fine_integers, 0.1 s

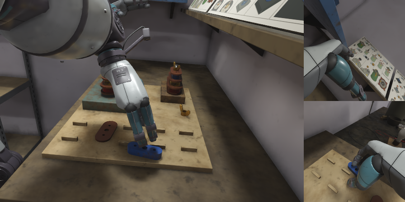R 635 -104 72, 30 15 -94, 27 -96 -7, 44, tips 22 26 154, 30 90 155, 5 91 155. L 534 388 322, 73 -68 8, -62 -71 -35, 119, tips 21 13 152, 30 -130 154, 6 -130 154. Camera 651 -528 350, -1 90 -43, 100 5 7
63525,-10352,7197,-29652,-3927,-4933,4397,2156,2612,15355,2999,8998,15461,548,9100,15519,53371,38782,32198,16626,-10236,20774,11900,2137,1349,15194,2994,-12956,15361,578,-13006,15449

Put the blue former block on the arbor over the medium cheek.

63444,-11061,7641,-30375,-2246,-3503,4370,2169,2598,15358,2992,9007,15520,547,9016,15420,53398,38818,32151,16629,-10231,20769,11900,2136,1348,15195,2993,-12955,15362,578,-13005,15449
